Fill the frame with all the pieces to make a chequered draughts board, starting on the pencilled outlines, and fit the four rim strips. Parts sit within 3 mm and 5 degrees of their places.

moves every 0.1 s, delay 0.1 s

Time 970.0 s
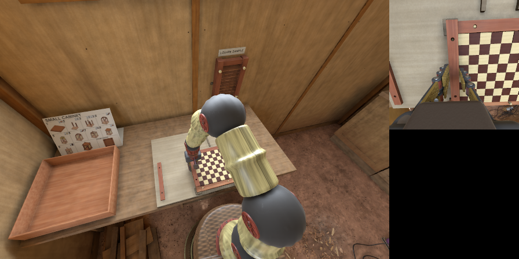C550 R499726358500600500597500526026e519564313

hold
hold
hold
R501498499500500500510
R501498499500500500507
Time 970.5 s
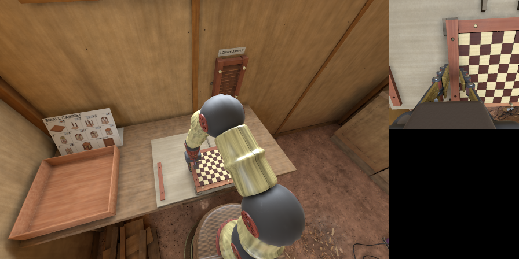C550 R499727358500600500597500526026e519564313

hold
hold
hold
hold
hold
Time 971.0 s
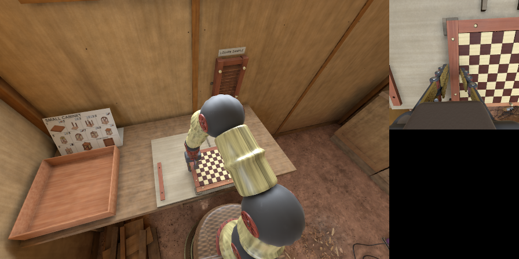C550 R499727357500600500597500526033e519564314

R501499500
R501498500
R501496499
R500491499
R498486498
